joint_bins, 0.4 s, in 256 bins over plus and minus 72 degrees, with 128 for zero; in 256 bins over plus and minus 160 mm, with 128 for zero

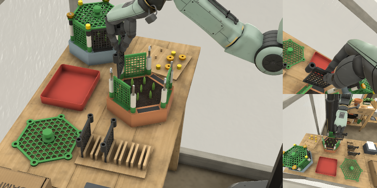R joints 52 15 108 -3 -83 4, 452 -452 298, 4 -4 -100, 55 -83 5, 0, tips 20 47 149, 23 66 151, 8 54 76, -14 51 67. Torso joints 834. Camera 1018 432 1038, -44 -60 -67, -82 57 3

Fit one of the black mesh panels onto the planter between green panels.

141 137 113 136 133 117 0 128 128 128 128 128 128 128 128 128 128 128 128 128
